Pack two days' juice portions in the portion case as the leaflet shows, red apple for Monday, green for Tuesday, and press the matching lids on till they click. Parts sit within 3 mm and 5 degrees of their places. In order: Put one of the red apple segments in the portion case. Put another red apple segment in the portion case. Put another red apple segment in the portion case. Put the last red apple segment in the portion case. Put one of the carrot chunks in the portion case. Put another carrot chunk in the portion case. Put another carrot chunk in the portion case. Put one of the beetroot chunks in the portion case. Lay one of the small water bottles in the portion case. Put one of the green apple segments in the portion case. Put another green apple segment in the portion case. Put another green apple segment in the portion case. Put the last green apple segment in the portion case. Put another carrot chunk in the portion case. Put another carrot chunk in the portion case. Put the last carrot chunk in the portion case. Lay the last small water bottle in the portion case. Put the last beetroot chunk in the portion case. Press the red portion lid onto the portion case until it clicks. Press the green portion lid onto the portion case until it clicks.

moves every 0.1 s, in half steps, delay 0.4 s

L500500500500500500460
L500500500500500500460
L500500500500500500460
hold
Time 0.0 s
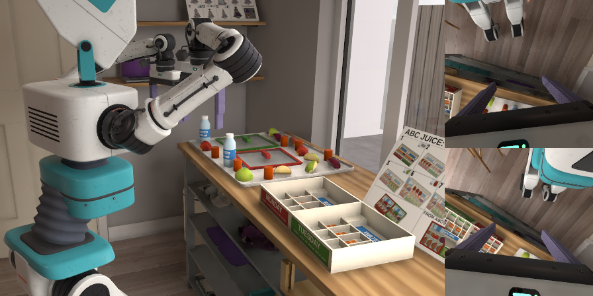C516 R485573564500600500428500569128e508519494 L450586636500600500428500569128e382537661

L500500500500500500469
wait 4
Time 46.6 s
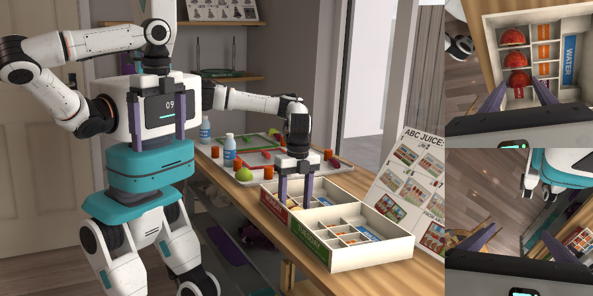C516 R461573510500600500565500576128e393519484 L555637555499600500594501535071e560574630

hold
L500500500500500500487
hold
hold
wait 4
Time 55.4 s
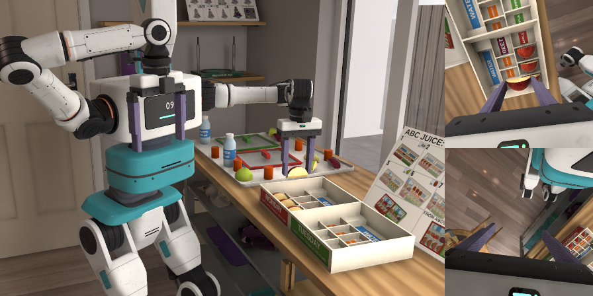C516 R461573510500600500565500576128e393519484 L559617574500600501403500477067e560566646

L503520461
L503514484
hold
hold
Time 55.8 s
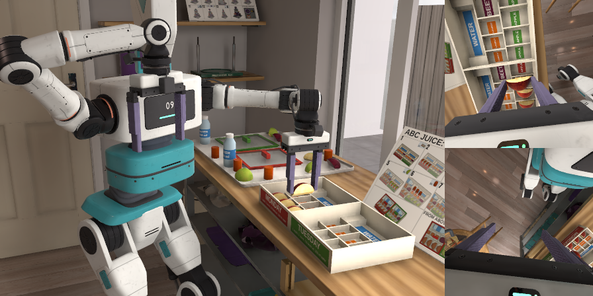C516 R461573510500600500565500576128e393519484 L559620548499600501405500467067e559566621

L501500502500498500500
hold
hold
L502512499
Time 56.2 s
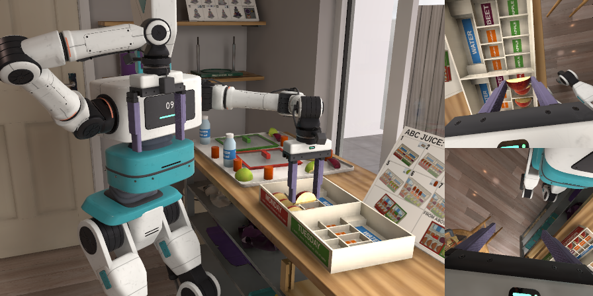C516 R461573510500600500565500576128e393519484 L559623542500600500406500466067e558567616

L502528499
L500544500
L500552500
L500550500
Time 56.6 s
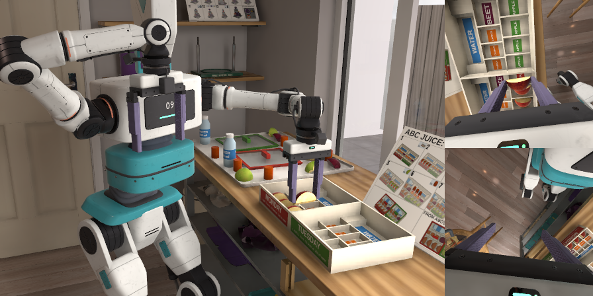C516 R461573510500600500565500576128e392519484 L559623543500600500406500465067e558568617

L499540498
L497526499
L499516498
hold
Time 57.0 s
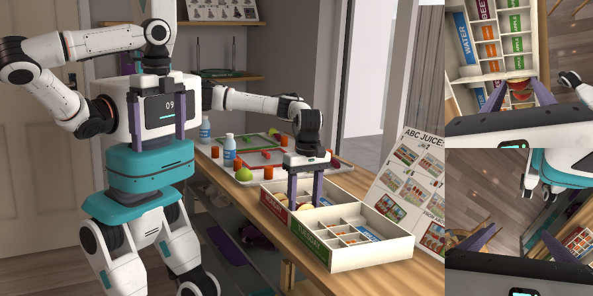C516 R461573510500600500565500576128e392519484 L559633543500600500406500465067e558572617

hold
hold
L500500500500500500510
L500500500500500500503
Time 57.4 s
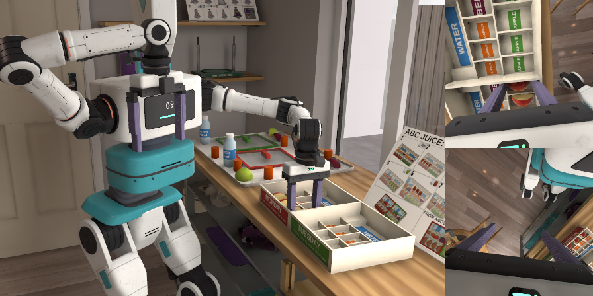C516 R461573510500600500566500576128e392519484 L559639542500600500406500465067e558575617

L500496500
L500490500
L496492499
hold
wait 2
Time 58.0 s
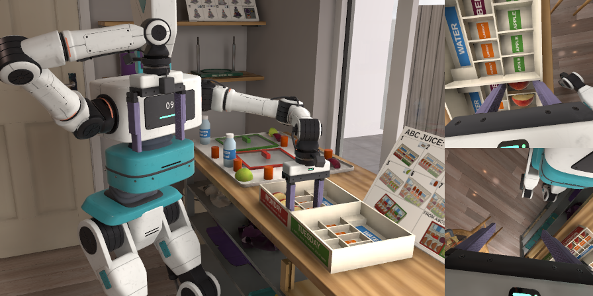C516 R461573510500600500565500576128e393519484 L559638542500600500406500465077e558574617

hold
hold
L500500500500500500488
hold
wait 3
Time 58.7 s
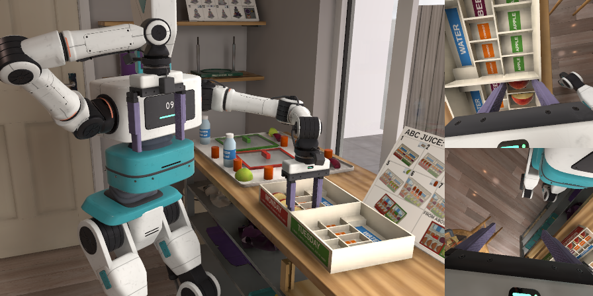C516 R461573510500600500565500576128e392519484 L559637542500600500406500465070e558574617

L498500501
L496500499
L493500498
L493500498
hold
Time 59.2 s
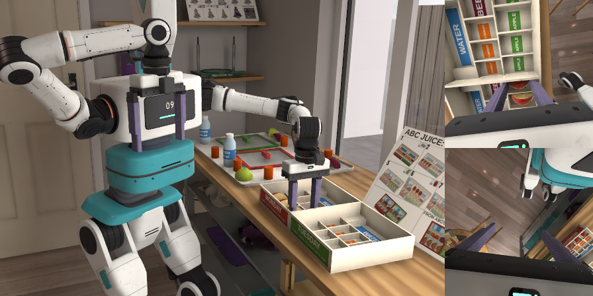C516 R461573510500600500565500576128e393519484 L559637542500600500406500465058e558574617

L497496499
L499488498
L499470498
L500448500
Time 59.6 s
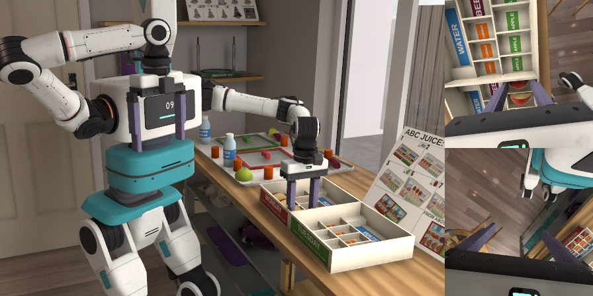C516 R461573510500600500565500576128e392519484 L558637542500600500406500465058e558574617

L501446502
L500462506
L501476523500502500500
L504484549
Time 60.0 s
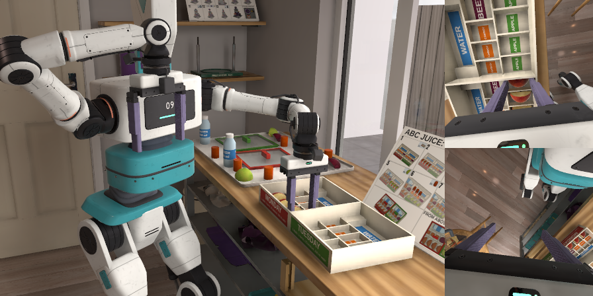C516 R461573510500600500565500576128e392519484 L557632542500600500406500465058e558573616

L506488580500504500500
L507488607500506500500
L509488624501506502500
L509490632501506502500
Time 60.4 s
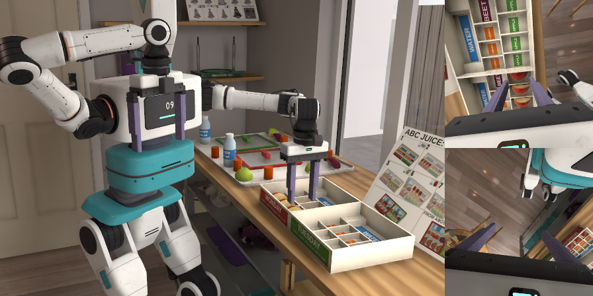C516 R461573510500600500565500576128e392519484 L558624545500600500406500466058e558569618

L508492635503506501500
L508492635503506501500
L510494634503506501500
L511496636503508501500
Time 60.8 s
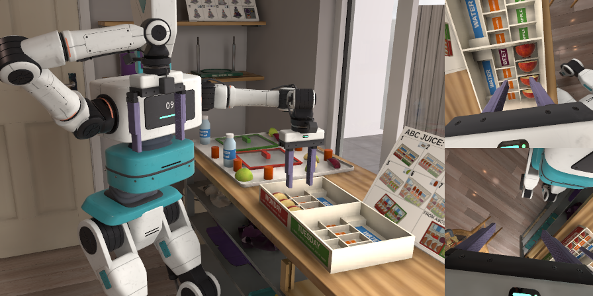C516 R461573510500600500565500576128e392519484 L560622570500600499405500469058e561568640

L508496635503508501500
L508496635501506502500
L508498635501506502500
L510498634502506499500
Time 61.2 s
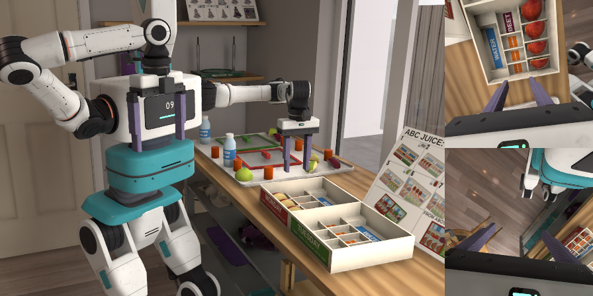C516 R461573510500600500565500576128e392519484 L562620599501600499403500474058e553567669

L510498634502506499500e403484569
L510500634503506501500e407490555
L510502634503506501500e411490543
L508502635502506499500e416492533
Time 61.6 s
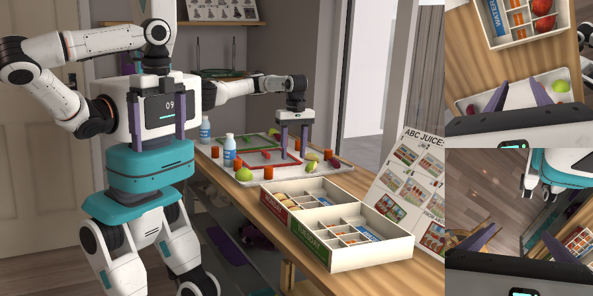C516 R461573510500600500566500576128e392519484 L564619629500600499402500479058e535563695

L509500632502508499500e424496526
L509502632502508499500e438496517
L510506634502506499500e449498511
L510506634502506499500e467502507
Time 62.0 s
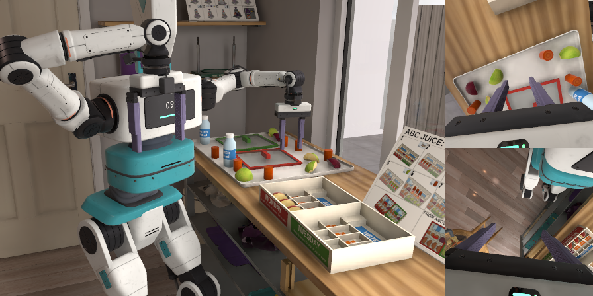C516 R461573510500600500566500576128e392519484 L566620659500600500401500484058e513560708

L509506632503508501500
L509510632502508499500
L510510634502506499500
L510510634502506499500e514504497
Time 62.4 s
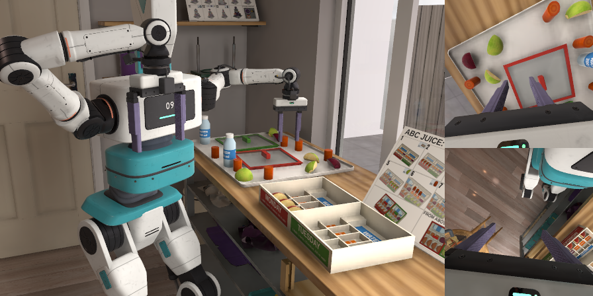C516 R461573510500600500565500576128e392519484 L568620689500600499401500489058e498559713

L510514623502506499500e526508495
L510518611502506499500e533508493
L510520585e535504492
L508520554504504499500e530506496
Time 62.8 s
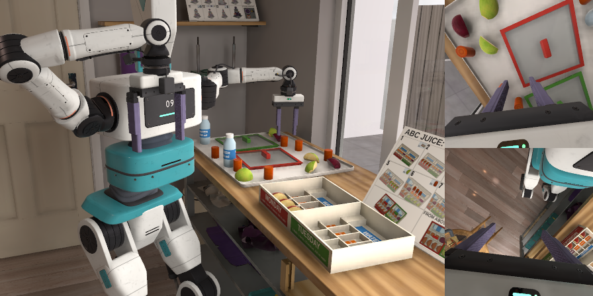C516 R461573510500600500566500576128e392518483 L570622715500600499400500493058e495559713

L507516527
L505510509
L503504501
hold
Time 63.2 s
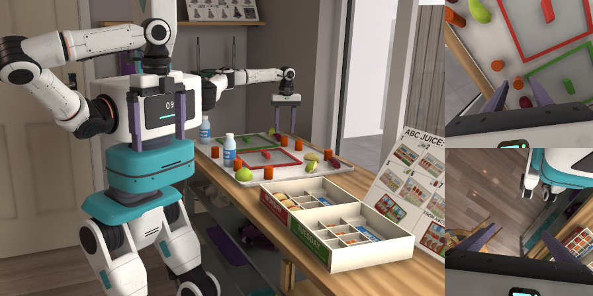C516 R461573510500600500565500576128e392519484 L571626739500600498400500497058e502560712

hold
L503504501
L503508503501500502500
L503510503
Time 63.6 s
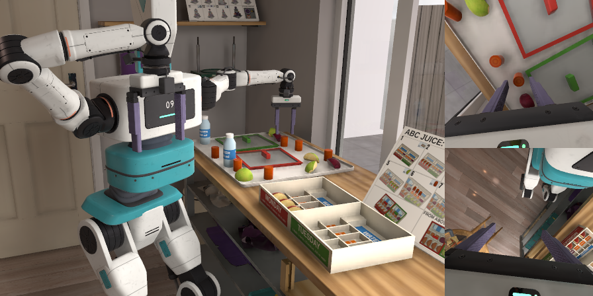C516 R461573510500600500565500576128e392519483 L572628743500600500400500498058e504561711

L503512503
L501520502
L501528502
L500528500
L500524500
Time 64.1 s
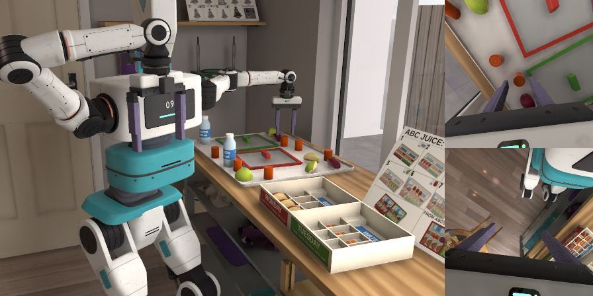C516 R461573510500600500566500576128e392519483 L573629743500600500400500498058e505561711

L500516500
L500510500
hold
hold
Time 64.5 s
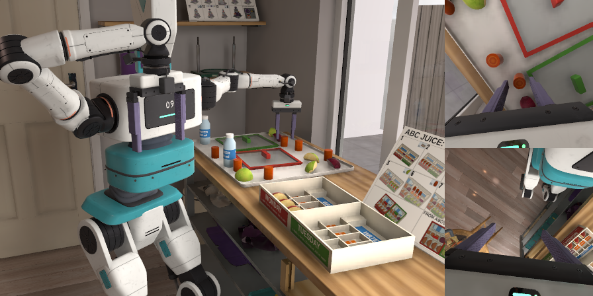C516 R461573510500600500565500576128e392519483 L573635744499600500400499498058e506563711

hold
L500500500500500500473
hold
hold
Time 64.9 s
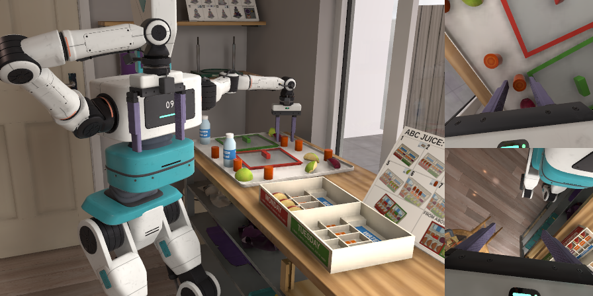C516 R461573510500600500565500576128e392519483 L573637744500600500400500498058e506564711

hold
hold
hold
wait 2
L500492500
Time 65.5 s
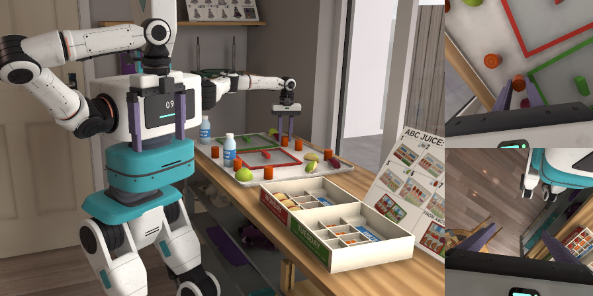C516 R461573510500600500565500576128e392519483 L573637744500600500400500498034e506564711

L500480500
L499454498
L499432490e494482502
L498422469500498500500e484482503
L498424444500496500500e474482505
L496444413500494500500
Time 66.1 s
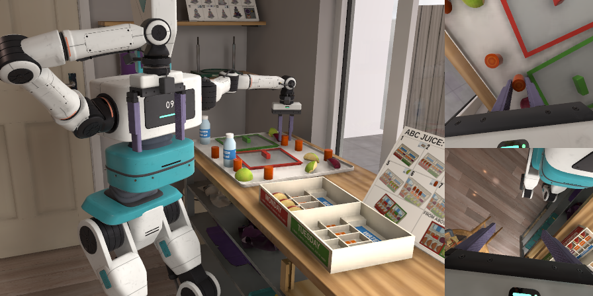C516 R461573510500600500565500576128e392519484 L573635744500600500400500498034e506563711

L493468388498494501500
L493482374498494501500
L493488367498492501500e486500503
L493492363498492501500e504510501
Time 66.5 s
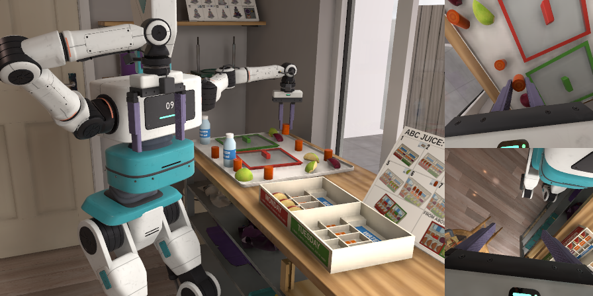C516 R461573510500600500566500576128e393519484 L573619737500600501400500497034e502559712

L494494365498492501500
L494496365496492501500
L493498363496492501500
L493498363498494501500
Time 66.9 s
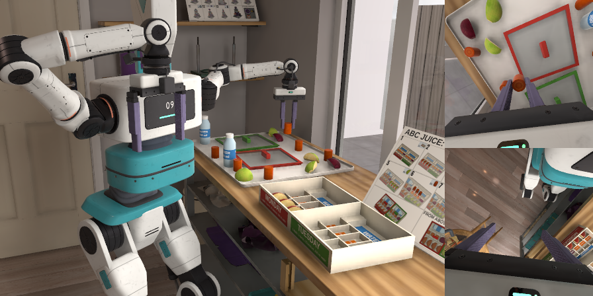C516 R461573510500600500565500576128e393519484 L571614710500600501400500491034e497557713

L494500365498494501500e560510484
L494502365496492501500e574514475
L494502365496492501500e583514465
L494504365497494499500
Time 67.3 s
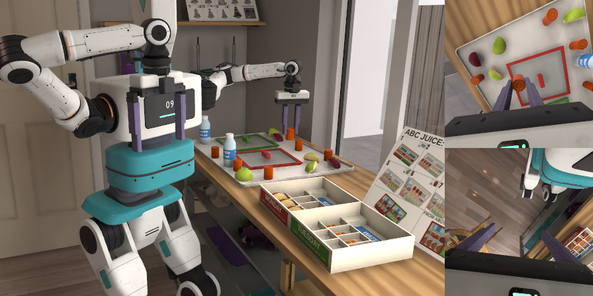C516 R461573510500600500566500576128e393519483 L569612681500600501401500485034e502557712

L492506365497494499500
L493506367498492501500
L493508367498492501500
L493512367498492501500
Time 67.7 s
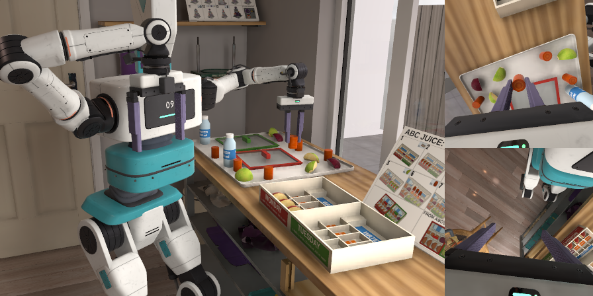C516 R461573510500600500565500576128e393519484 L567613651500600500402500480034e518559706

L494514371498492501500
L493518382497494499500e562514403
L493522399499494498500
L497520429
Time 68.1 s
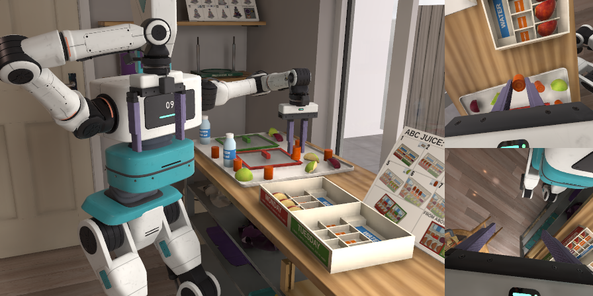C516 R461573510500600500565500576128e393519484 L565614621500600500403500475034e540564690

L499518460
L501512485
L499506496
hold
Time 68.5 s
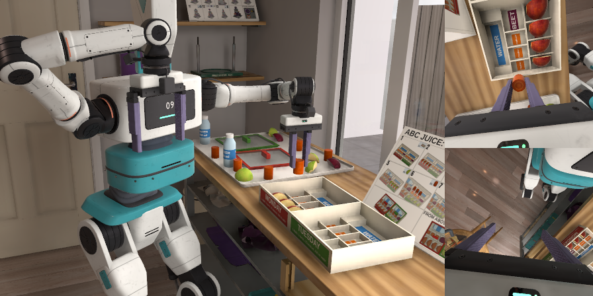C516 R461573510500600500566500576128e393519484 L564618595500600501405500470034e554568668

hold
hold
L500512500498498501500
L500528500
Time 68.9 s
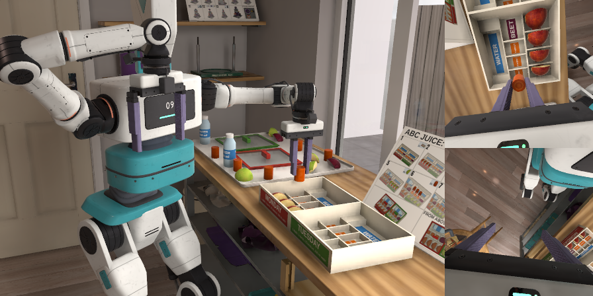C516 R461573510500600500565500576128e393519484 L563621590500600500405500469034e556569663

L499544503
L500556500
L500554500
L500544500
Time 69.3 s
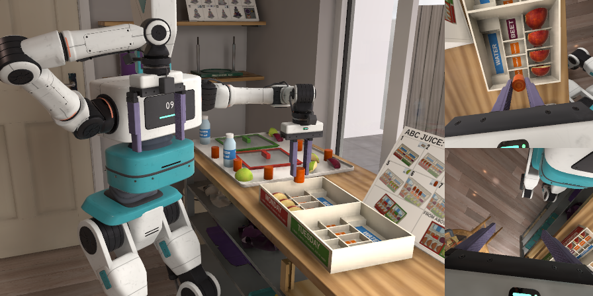C516 R461573510500600500565500576128e393519484 L563622590500600499405500469034e556569664

L500528500
L500516500
hold
hold
